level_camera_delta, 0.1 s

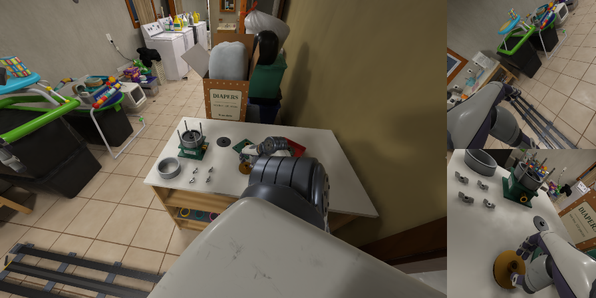R 123 613 495, 0 100 0, -71 0 71, 32, tips 15 23 124, 23 71 125, 6 70 125, -10 40 66, -22 39 59. L -487 255 225, 0 100 0, 85 0 -52, 96, tips 15 12 123, 21 -106 124, 4 -106 125, -13 -107 122, -28 -104 102. Base. Head -58 46. Camera 660, 0 72 70, 100 0 0

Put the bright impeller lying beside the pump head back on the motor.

R500515500500500500492t500504500i500496500m500495500r500500500l500500500 L500500500 B500500500
